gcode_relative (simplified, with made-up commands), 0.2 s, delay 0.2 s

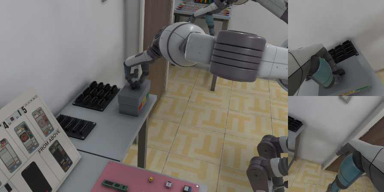R 601 -5 240, 0 0 -100, 100 0 0, 119, tips 21 -14 152, 30 130 154, 6 130 155. L 704 408 116, 4 2 -100, -92 -39 -4, 1, tips 21 -42 152, 24 -72 153, 9 -55 79. Base. Camera 84 1313 738, 45 -72 -53, -83 -55 4

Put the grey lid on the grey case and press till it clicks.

T2 G91 G1 X0.0 Y-0.3 Z-3.6 A0.0 B0.0 C0.0 S0.0
